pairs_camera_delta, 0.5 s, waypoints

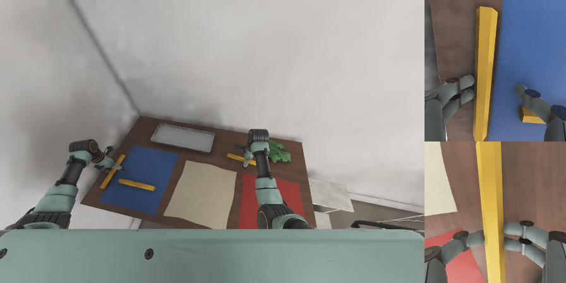R 185 110 799, -4 55 83, 35 -77 53, 20, tips 0 -21 129, 12 16 130, -12 16 130. L -532 160 780, -1 56 83, 98 15 -9, 59, tips 0 38 144, 12 -38 145, -12 -39 146. Base. Head 0 55. Camera 1558, 1 -56 -83

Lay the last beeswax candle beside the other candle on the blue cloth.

R: position x=+0 y=+0 z=+0 grip=-15 thumb thumb_x=+0 thumb_y=+2 thumb_z=-1 index index_x=+0 index_y=-3 index_z=-1 middle middle_x=+0 middle_y=-3 middle_z=-1 | L: position x=-6 y=+0 z=+0 rotation rx=+0.1 ry=+1.1 rz=+1.0 grip=-49 thumb thumb_x=+0 thumb_y=-28 thumb_z=-10 index index_x=+0 index_y=+21 index_z=-6 middle middle_x=+0 middle_y=+22 middle_z=-6 | base forward=+0 left=+0 turn_left=+0.0 | head pan=+0.1 tilt=+0.0
